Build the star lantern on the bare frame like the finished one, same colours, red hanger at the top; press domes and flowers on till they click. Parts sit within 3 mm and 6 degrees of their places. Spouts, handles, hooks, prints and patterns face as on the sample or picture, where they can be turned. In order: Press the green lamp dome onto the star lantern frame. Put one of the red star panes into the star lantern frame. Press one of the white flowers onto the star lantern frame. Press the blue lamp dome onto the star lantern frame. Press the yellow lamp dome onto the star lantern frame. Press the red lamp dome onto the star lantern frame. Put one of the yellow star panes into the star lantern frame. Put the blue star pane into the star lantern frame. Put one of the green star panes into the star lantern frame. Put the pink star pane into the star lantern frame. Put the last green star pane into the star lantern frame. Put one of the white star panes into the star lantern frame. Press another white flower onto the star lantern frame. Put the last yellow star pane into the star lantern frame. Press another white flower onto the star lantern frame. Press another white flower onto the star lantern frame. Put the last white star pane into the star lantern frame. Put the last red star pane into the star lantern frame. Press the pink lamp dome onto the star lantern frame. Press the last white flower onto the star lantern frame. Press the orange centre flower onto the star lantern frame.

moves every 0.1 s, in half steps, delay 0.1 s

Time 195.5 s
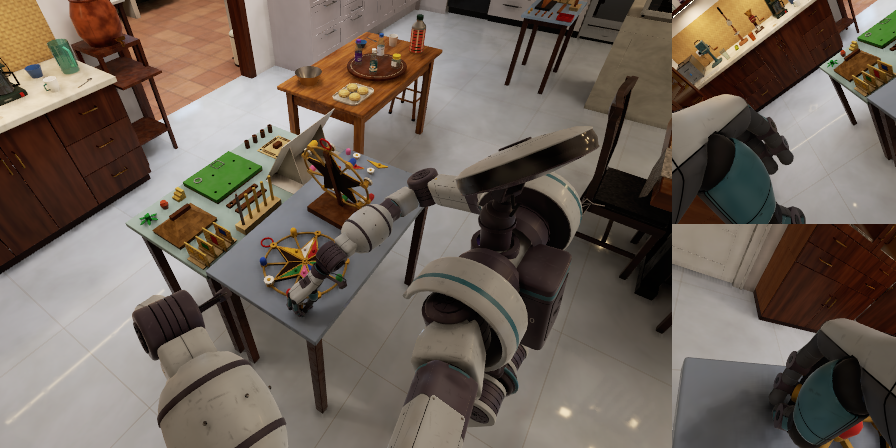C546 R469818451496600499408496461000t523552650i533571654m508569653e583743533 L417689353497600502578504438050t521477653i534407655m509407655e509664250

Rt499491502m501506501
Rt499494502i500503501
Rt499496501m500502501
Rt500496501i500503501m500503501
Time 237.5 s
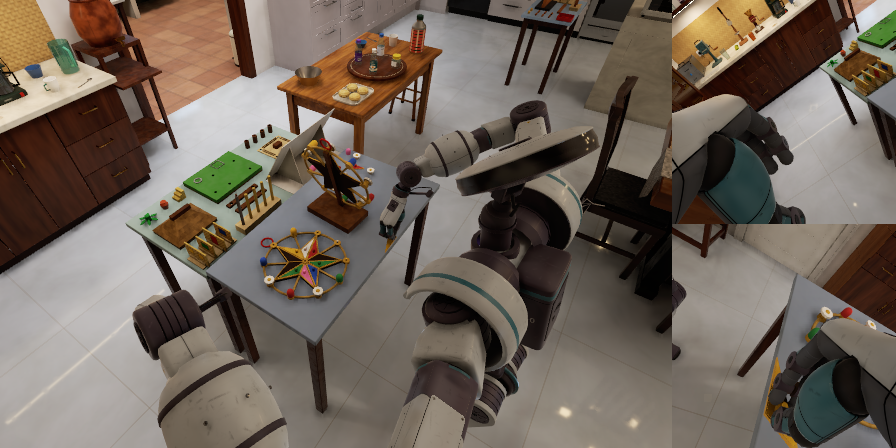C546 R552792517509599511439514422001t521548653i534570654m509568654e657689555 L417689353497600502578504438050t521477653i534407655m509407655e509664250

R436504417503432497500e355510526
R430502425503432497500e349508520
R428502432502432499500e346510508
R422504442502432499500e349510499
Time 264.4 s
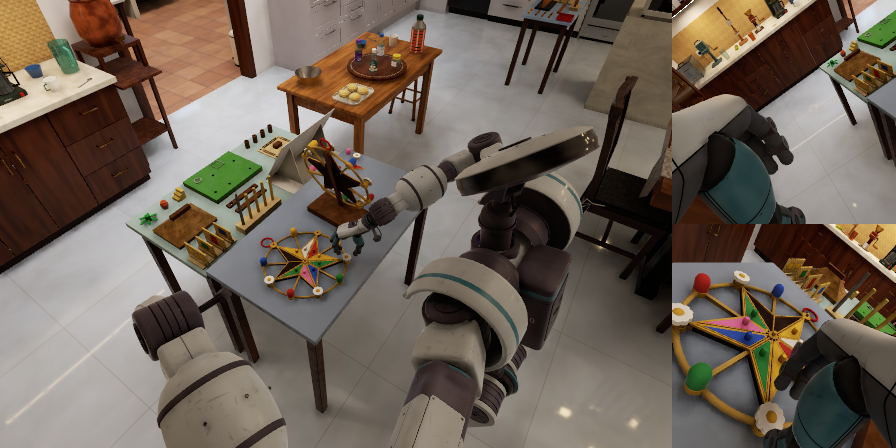C546 R510805511496600500403496523045t521525653i533591655m509591655e640722552 L417689353497600502578504438050t521477653i534407655m509407655e509664250

Re520542482
Re517542480
Re517544478
Re517542478
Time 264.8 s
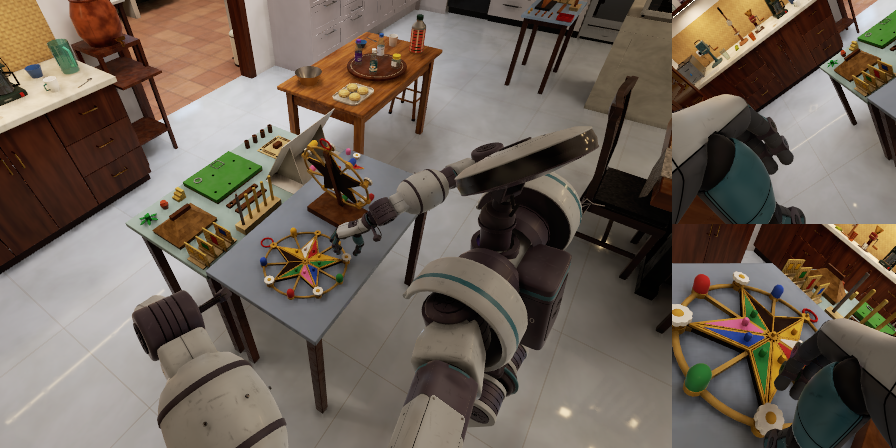C546 R510806511496600500403496523045t521525653i533591655m509591655e643731548 L417689353497600502578504438050t521477653i534407655m509407655e509664250

Re516542477
R501502502e515546475
Re515546473
Re512546471
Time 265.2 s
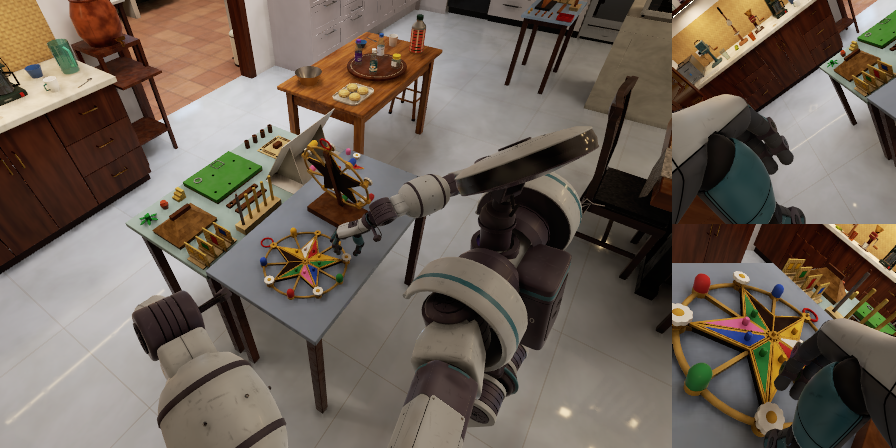C546 R510806511496600500403496523045t521525653i533591655m509591655e647740543 L417689353497600502578504438050t521477653i534407655m509407655e509664250

Re512546469
Re511548467
Re511550466
R500500500e508540471
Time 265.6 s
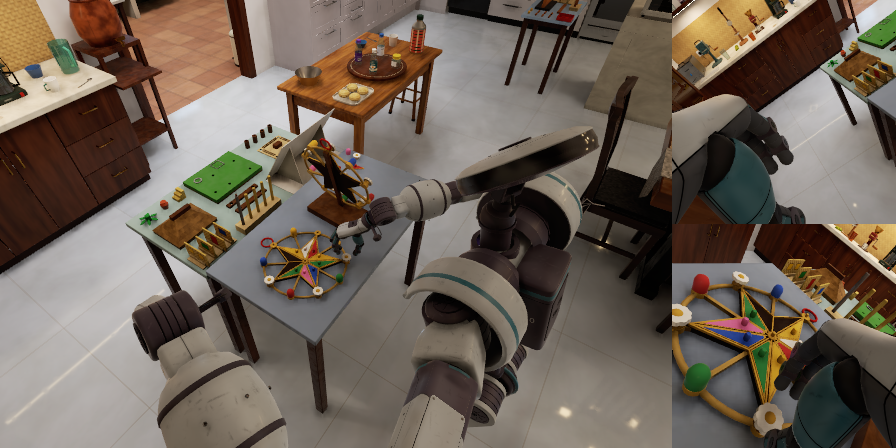C546 R510806511496600499403496523045t521525653i533591655m509591655e649749536 L417689353497600502578504438050t521477653i534407655m509407655e509664250

Re503522482
hold
hold
hold
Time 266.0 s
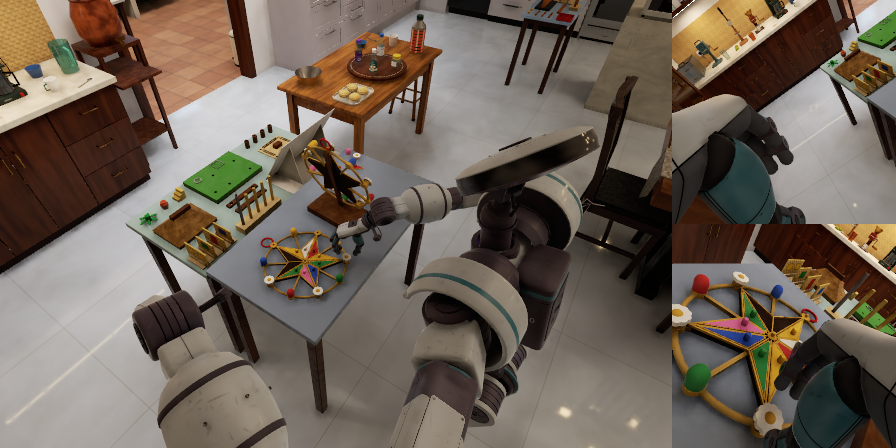C546 R510806511496600500403496523045t521525653i533591655m509591655e650752534 L417689353497600502578504438050t521477653i534407655m509407655e509664250

hold
R522494510501504502500t500498500i500502500m500502500
R546488522501506504500t500497500i500503500m500503500
R575482536502510506500
R593482546502514508500
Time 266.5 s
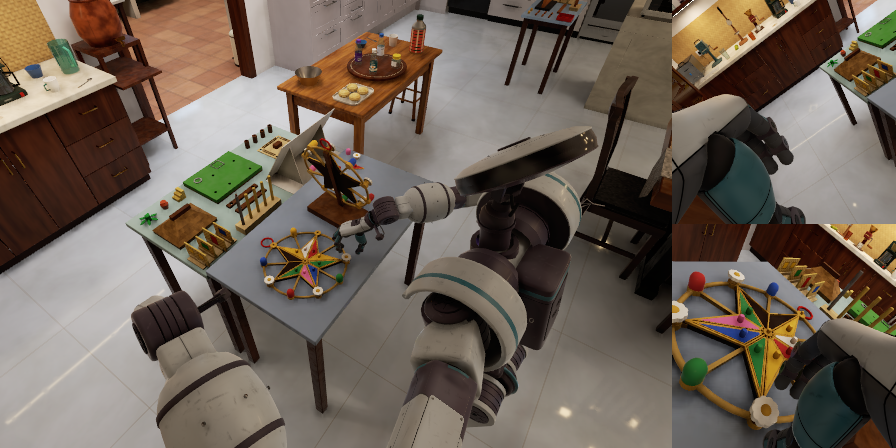C546 R515804514494600501404494526050t521523653i533593655m509593655e659747535 L416689353497600502578504438050t521477653i534407655m509407655e509664250

R603480551502514508500
R601480552502514508500
R599478552504514505500
R597480553503512503500e585380506
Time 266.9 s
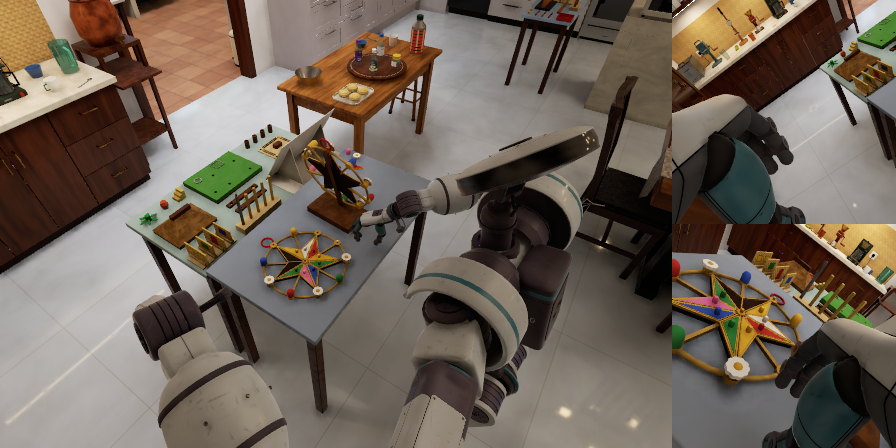C546 R536800525488599503407488536051t521522653i533594655m509594655e681729535 L417689353497600502578504438050t521477653i534407655m509407655e509664250

R596478555502512501500e572364510
R593476560501512502500
R586476566500510500500
R580474574499506498500
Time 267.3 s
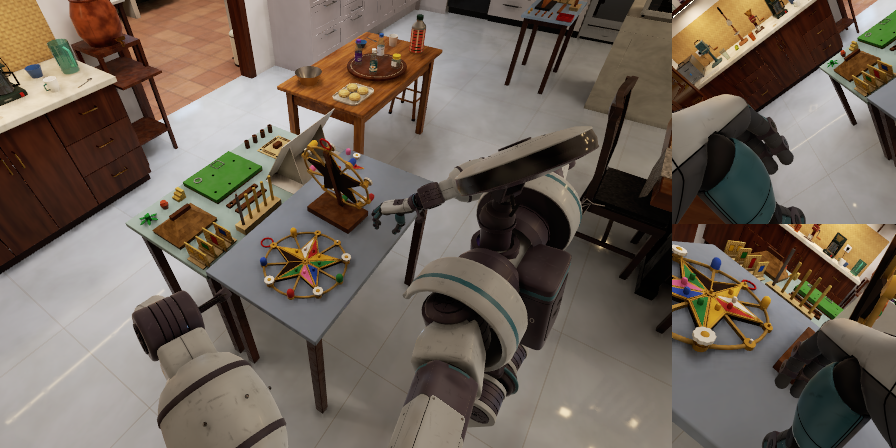C546 R555795537487599506411486543051t521522653i533594655m509594655e694700537 L417689353497600502578504438050t521477653i534407655m509407655e509664250

R569478586498502494500
R554484597496500493500
R526494601495496491500
R503502603495492491500
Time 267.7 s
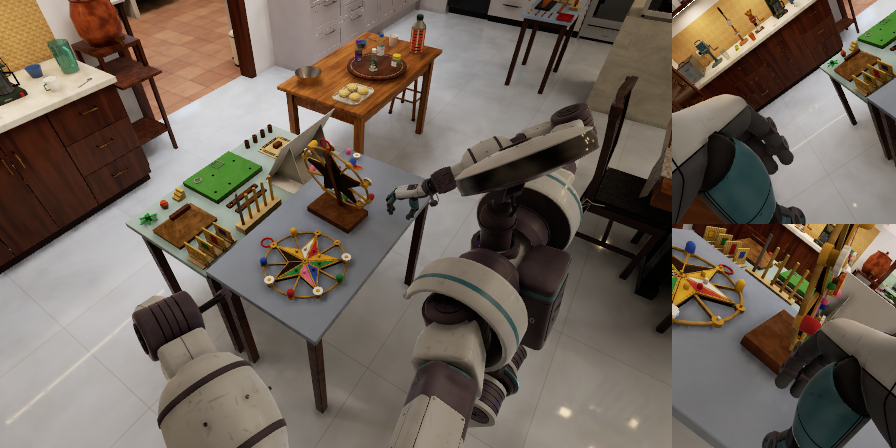C546 R568791555490599504411489545051t521522653i533594655m509594655e696681537 L417689353497600502578504438050t521477653i534407655m509407655e509664250

R479512600497490490500
R462516597498490492500
R444524587498488494500
R431528583499488498500
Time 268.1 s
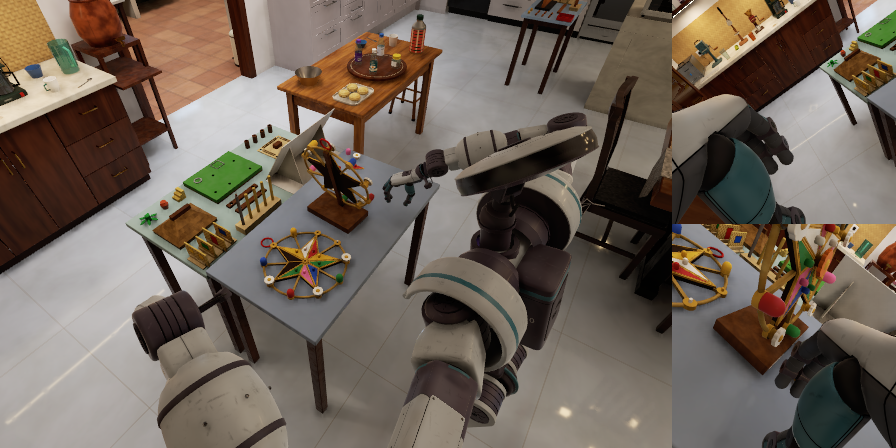C546 R563793575496600501408496539051t521522653i533594655m509594655e692703538 L417689353497600502578504438050t521477653i534407655m509407655e509664250

R420536576501488498500
R417538572502488499500e407616511
R415540567502488499500
R417540564502490499500
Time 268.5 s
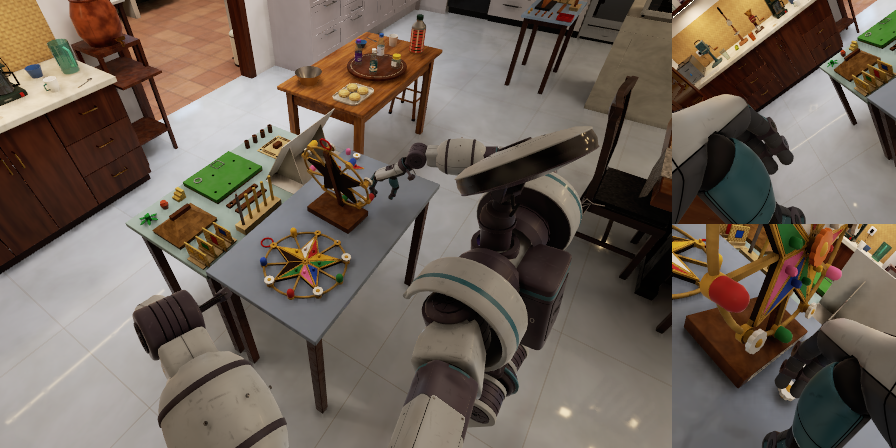C546 R547800590497600499405497530051t521522653i533594655m509594655e674728540 L417689353497600502578504438050t521477653i534407655m509407655e509664250

R429542550502492499500
R447534539504494501500
R471522523504496501500
R490512507
